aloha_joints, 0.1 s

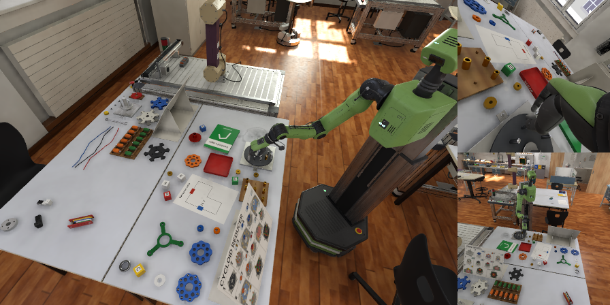R joints 18 18 93 -78 13, 569 -325 813, -5 -15 -99, 96 -29 0, 9, tips 15 30 124, 15 63 125, 7 44 72, -10 40 66. Torso joints 686. Base. Camera 1090 397 1789, -29 -61 -74, -92 40 3
[0.319, 0.312, 1.622, -1.355, 0.227, 0.09, 0.015, 0.030, 0.124, 0.015, 0.063, 0.125, 0.007, 0.044, 0.072, -0.010, 0.040, 0.066, 0.686, 0.000, 0.000, 0.000]

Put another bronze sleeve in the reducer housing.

[0.409, 0.228, 1.506, -1.300, 0.172, 0.09, 0.015, 0.030, 0.124, 0.015, 0.063, 0.125, 0.007, 0.044, 0.073, -0.010, 0.040, 0.066, 0.686, 0.000, 0.000, 0.000]
